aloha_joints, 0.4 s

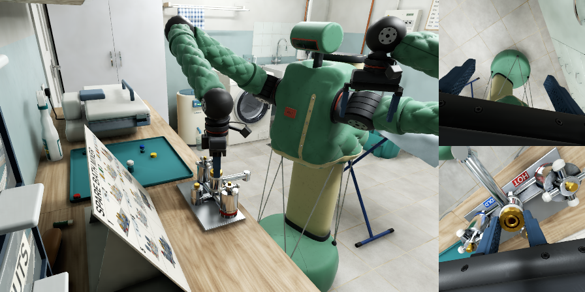R joints 123 16 -119 100 -60 68 110, 721 79 972, 0 0 -100, 64 77 0, 36. L joints 131 78 -90 136 -54 110 -85, 416 361 1157, -1 0 -100, 50 -86 0, 110. Torso joints 528. Base. Camera 1226 622 1384, -63 -66 -41, -73 68 2
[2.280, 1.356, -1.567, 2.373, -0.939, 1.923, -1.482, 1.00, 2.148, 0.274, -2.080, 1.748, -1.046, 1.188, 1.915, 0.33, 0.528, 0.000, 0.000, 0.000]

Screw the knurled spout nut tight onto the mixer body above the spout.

[2.281, 1.354, -1.567, 2.372, -0.937, 1.924, -1.480, 1.00, 2.237, 0.219, -2.193, 1.746, -0.937, 1.103, 2.562, 0.00, 0.527, 0.000, 0.000, 0.000]
